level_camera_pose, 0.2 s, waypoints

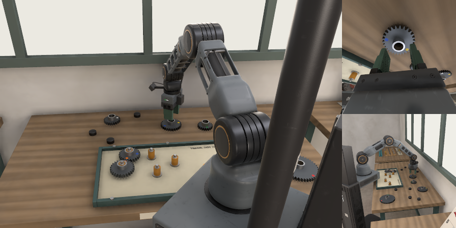R 16 649 1105, 0 100 -1, 42 0 91, 49. Base. Camera 710, 1 51 86, 100 -2 0
R504662526500600499542500591049 B500500500

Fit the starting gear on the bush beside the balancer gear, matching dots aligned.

R504662526500600500542500591049
